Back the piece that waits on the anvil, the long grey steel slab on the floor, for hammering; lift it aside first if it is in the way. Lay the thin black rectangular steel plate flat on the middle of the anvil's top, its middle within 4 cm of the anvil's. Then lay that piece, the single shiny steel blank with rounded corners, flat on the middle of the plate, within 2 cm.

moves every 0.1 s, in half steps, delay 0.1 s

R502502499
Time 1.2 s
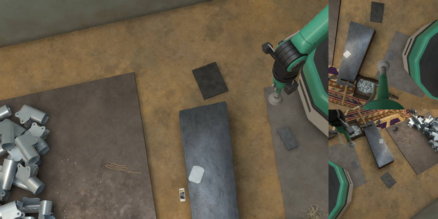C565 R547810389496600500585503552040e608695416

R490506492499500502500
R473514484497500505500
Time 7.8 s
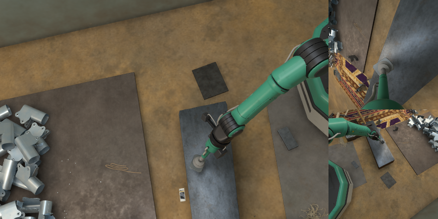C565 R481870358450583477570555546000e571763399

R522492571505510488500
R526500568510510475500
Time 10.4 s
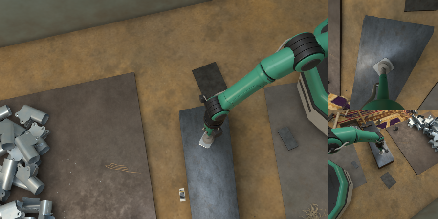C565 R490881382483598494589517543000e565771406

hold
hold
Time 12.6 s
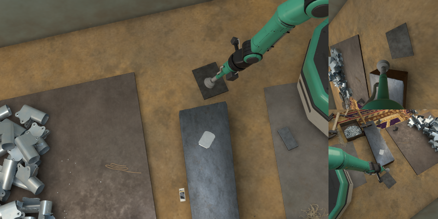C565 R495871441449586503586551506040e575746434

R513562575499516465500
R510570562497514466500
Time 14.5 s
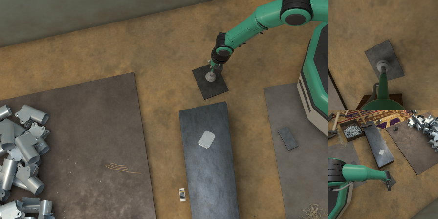C565 R496896456478597504597522496040e564770443

R491530498
R494526502
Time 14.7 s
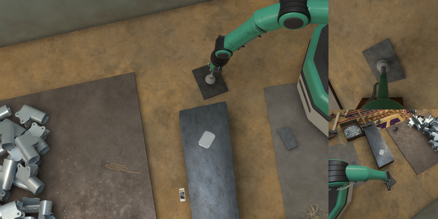C565 R495899456478597504597522496040e563774443

R496522501500500500460
R500516500
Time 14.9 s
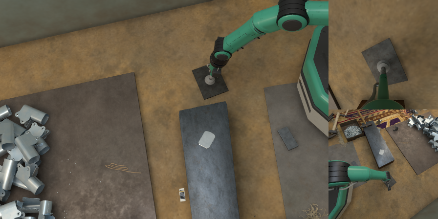C565 R494901456478597504597522496040e563776443

R502510499
hold
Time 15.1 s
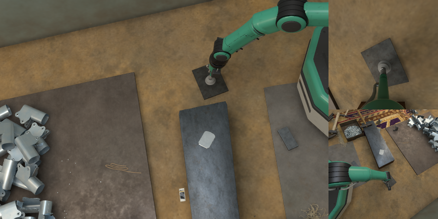C565 R494902456478597504597522496000e563777443

hold
hold
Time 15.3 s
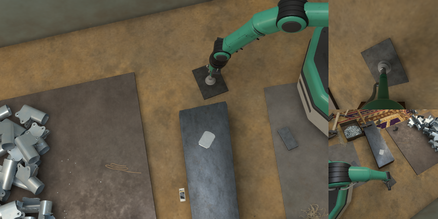C565 R494902456478597504597522496000e562777443

hold
R502490499
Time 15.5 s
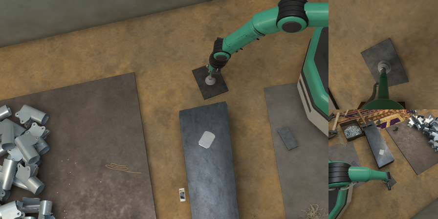C565 R494902456478598504597522496000e562778443

R502474499501500502500
R497440497503500510500
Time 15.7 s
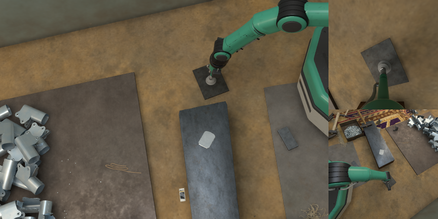C565 R495901456479598504598521496000e563776443

R488408493503498518500
R487388483505496526500
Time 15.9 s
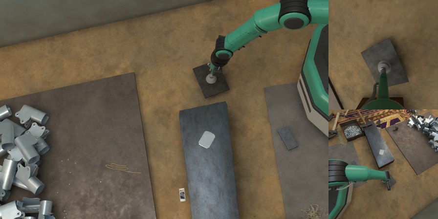C565 R494892455473596505596527496000e565767442

R489388474506496530500
R486390460505492534500
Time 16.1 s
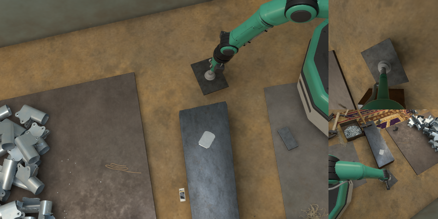C565 R493881452463593506593537498000e569757440

R482400445503490534500
R478408438503488536500
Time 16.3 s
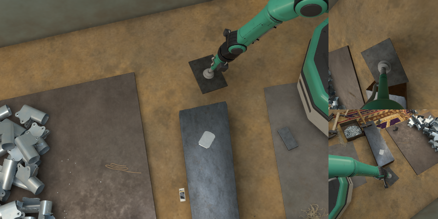C565 R492871448452588505588548502000e573749437

R476416430504486532500
R476426415503486526500
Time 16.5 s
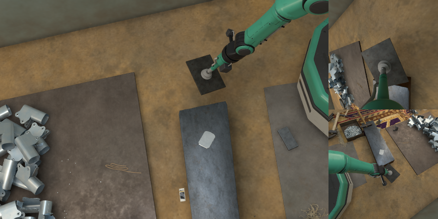C565 R489862442442581504581558507000e577744434

R475434403501484520500
R480450398501482512500
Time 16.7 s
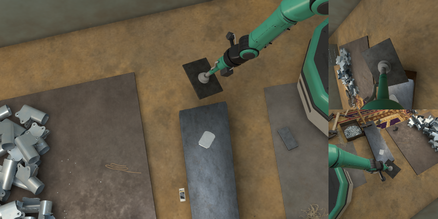C565 R487856432436577501577563512000e579741430

R481458393500480506500
R488468390499480502500
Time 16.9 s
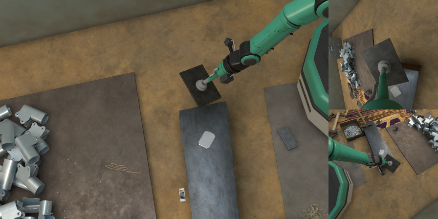C565 R485852421435576496575564517000e580739426

R489474385499480504500
R494486382501480504500
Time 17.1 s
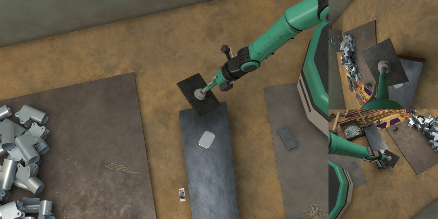C565 R484849410436576491573565522000e581739422

R500494380501480504500
R504502381499480502500
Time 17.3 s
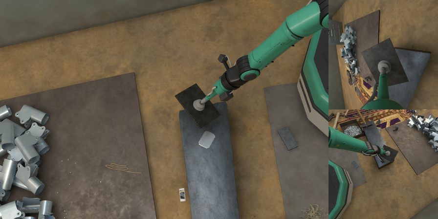C565 R483849399436576487571565528000e581740418

R508506380501480502500
R512510385503482495500
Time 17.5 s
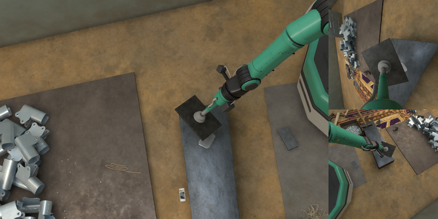C565 R484850387437576482569565533000e580742414

R515514391505484488500
R516518401508486482500
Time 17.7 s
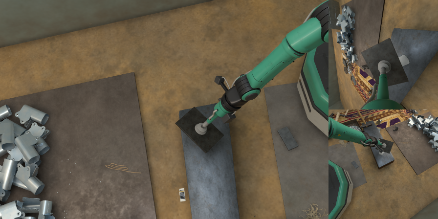C565 R484851377443579479570561538000e579744409

R521524404510484477500
R522528410510484475500
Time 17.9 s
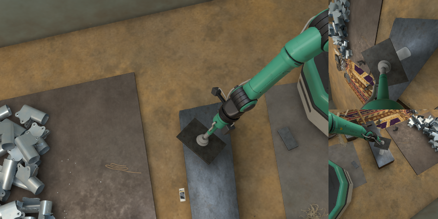C565 R486854367451585480573552544000e578748404

R521532414512484474500
R521536422512486476500
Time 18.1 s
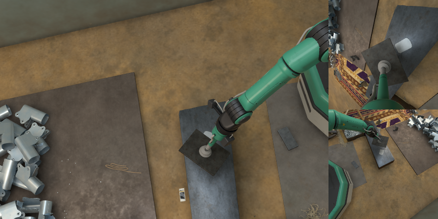C565 R489858358462591482575542551000e575754399

R521538429511488479500
R517542440508490483500
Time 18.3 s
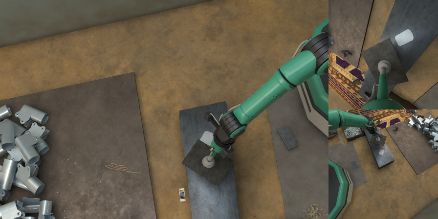C565 R491862350471595485576532556000e573763394

R514548449507492486500
R509544465506494490500
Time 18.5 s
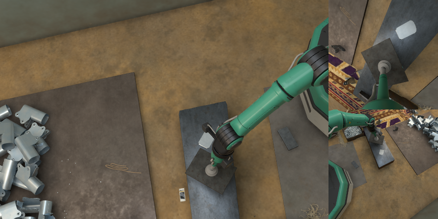C565 R493868345478597487576525559000e572772390

R503536479503496495500
R497518490500498500500
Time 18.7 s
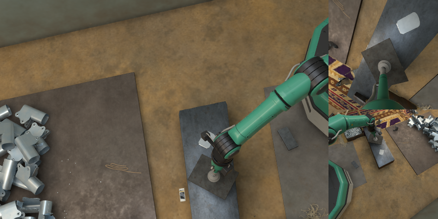C565 R494872343481598489576522561000e571780389

R497506497
Re496482501
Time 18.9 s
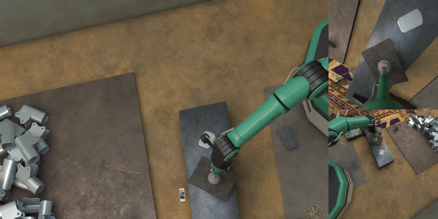C565 R494873342481598488576522561000e571781389

hold
hold
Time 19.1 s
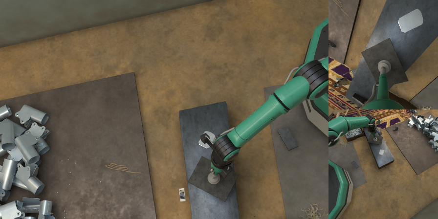C565 R494873342481598488576522561000e571781388

hold
R498496499
R498500499499500502500
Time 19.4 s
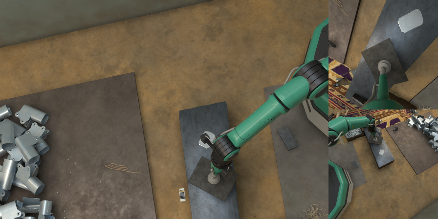C565 R494873342481598488576522561000e571781389

R493514498
R491524496
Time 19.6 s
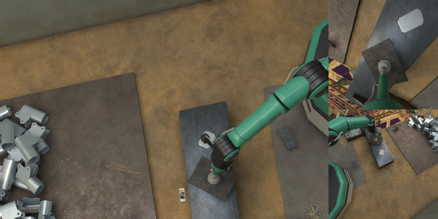C565 R494874342481597488576522561000e571782389

R495524497
R497514497
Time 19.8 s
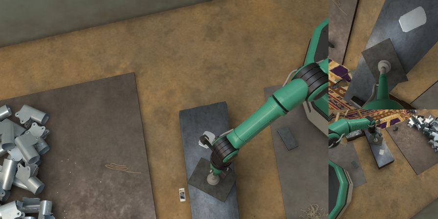C565 R493878342481598488576522561000e570786389

hold
R498502499
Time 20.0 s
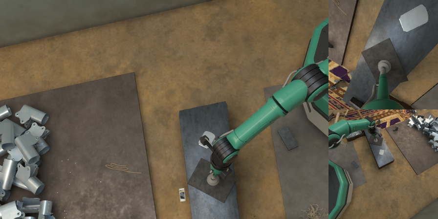C565 R493878342481597488576522561000e570787388

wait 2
R498506499501500502530
hold
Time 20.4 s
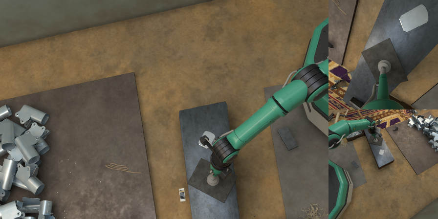C565 R493878342481597488576522561000e570787388

hold
hold
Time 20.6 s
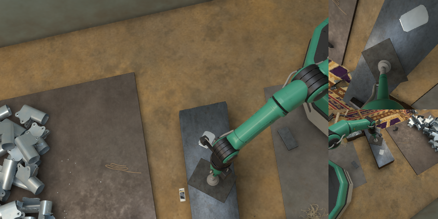C565 R493878342481597488576523561040e570787388

R502498501
R503480503
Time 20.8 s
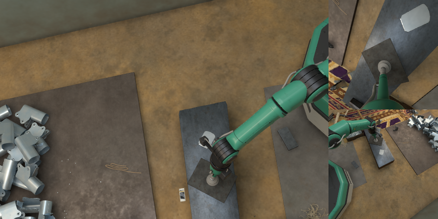C565 R492879342480597488576523561040e570785388

R502466508499502502500
R502460516496502507500
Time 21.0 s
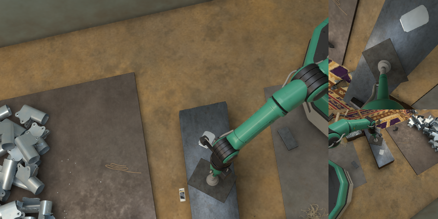C565 R493876342480597488576523561040e571781389

R502460522493504512500
R502462531491504515500
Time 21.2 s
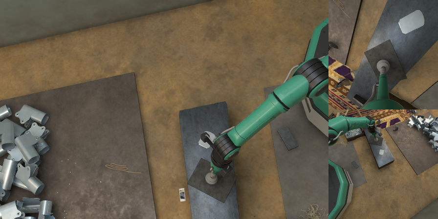C565 R493872344477596486575527560040e572771391

R499466537490506517500
R500472548489508519500
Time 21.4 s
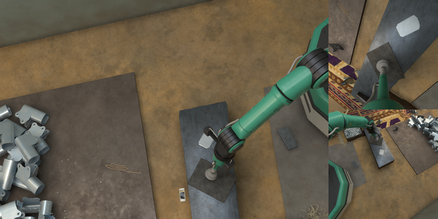C565 R493868348471594483575533558040e574762393

R499476560489510521500
R499482575494512516500
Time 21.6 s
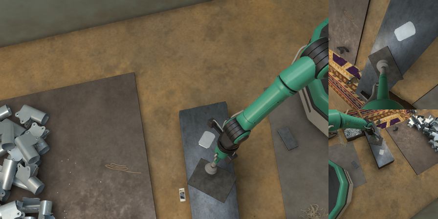C565 R493865353463591480574541553040e576755397

R497488585499514504500
R499498585505514488500
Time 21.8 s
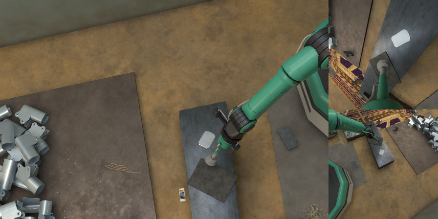C565 R493863361458589480574546549040e577751402

R501510582510514475500
R499522575513514470500
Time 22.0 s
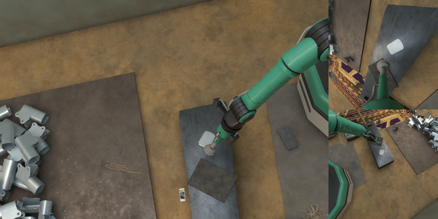C565 R493863370462591484579541546040e575751405

R498528563512512474500
R498534542510508481500
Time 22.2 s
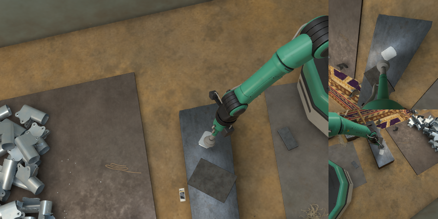C565 R492865378472595489585530544040e572755407

R498530523505504488500
R498518509
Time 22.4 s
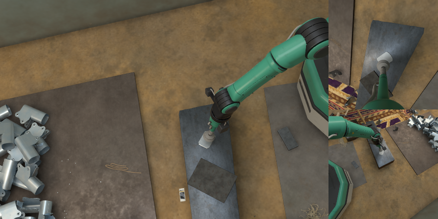C565 R492869382478597492587523542040e570758407

hold
hold
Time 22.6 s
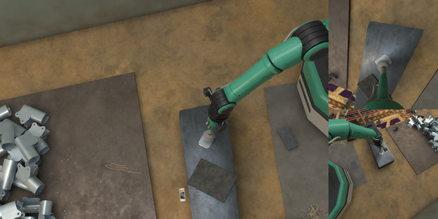C565 R492870383479597493588522542040e569759407

hold
R498520499
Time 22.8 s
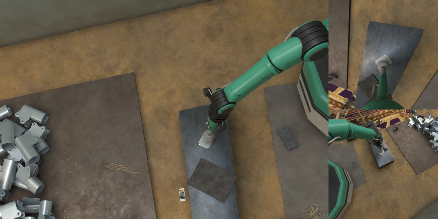C565 R492870383479597493588522542040e569759407

R493538498
R493544498
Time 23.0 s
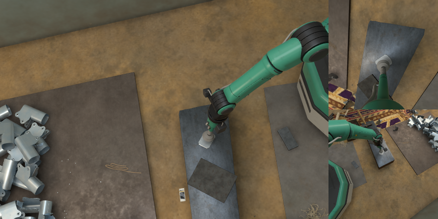C565 R491874382479597493588522542040e568762407

R491532498
R493526498
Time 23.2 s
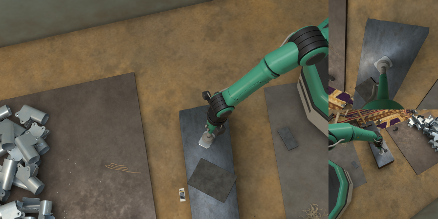C565 R490877382479597493588522542040e567765406

R496524499500500500460
R498516499
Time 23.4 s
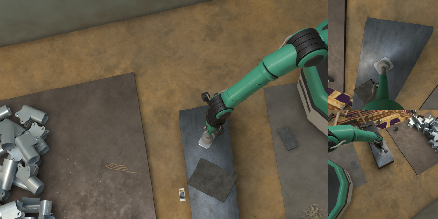C565 R489879382479597493588522542040e566768406

R502510499
hold
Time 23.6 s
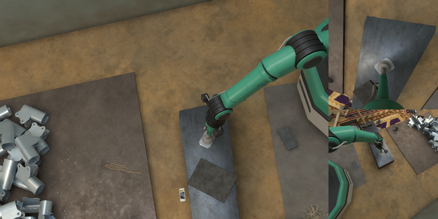C565 R490880382479598493588522542000e566768406

R500504500
hold
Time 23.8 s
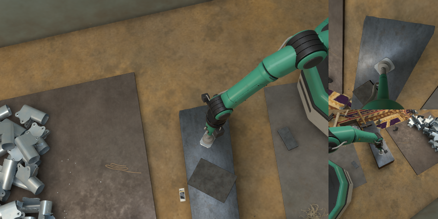C565 R490880382479598493588522542000e566769406

hold
R499484496
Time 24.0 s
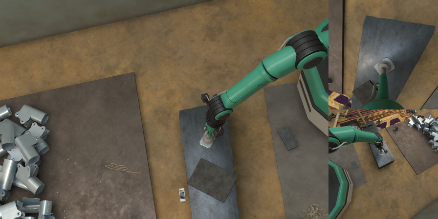C565 R490880382480598493588521542000e566769406

R497466490500498506500
R497446472496496516500
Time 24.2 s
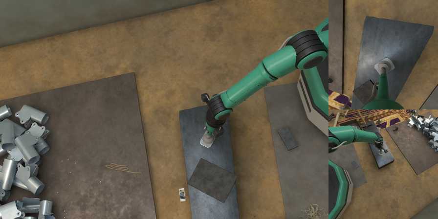C565 R490877381478597493588522543000e567767406

R500442452492492525500
R499450438487490530500
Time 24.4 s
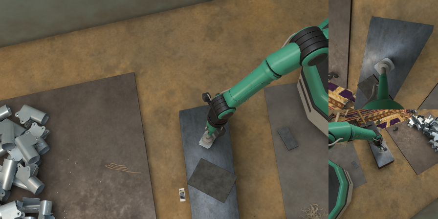C565 R489871377471595490584530544000e570760405

R500468430487488530500
R502484419491486521500
